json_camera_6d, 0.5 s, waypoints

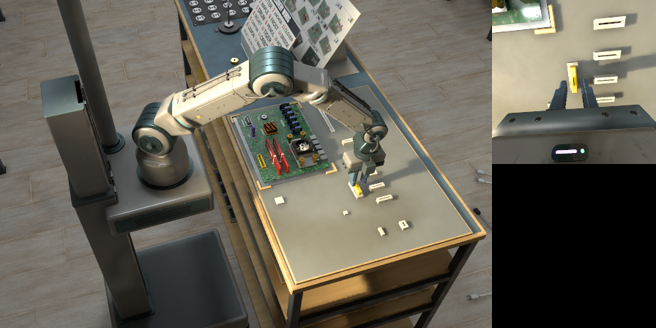R 334 48 1547, 1 66 75, 96 -23 19, 24. Base. Camera 1257, -1 -66 -75
{"arm": {"position": [0.334, 0.048, 1.547], "rotation": [-0.295, -0.717, 0.632, 0.956, -0.226, 0.190], "gripper": 0.024}, "base": [0.000, 0.000, 0.000]}

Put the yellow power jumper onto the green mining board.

{"arm": {"position": [0.333, 0.064, 1.566], "rotation": [-0.295, -0.717, 0.632, 0.956, -0.226, 0.189], "gripper": 0.024}, "base": [0.000, 0.000, 0.000]}
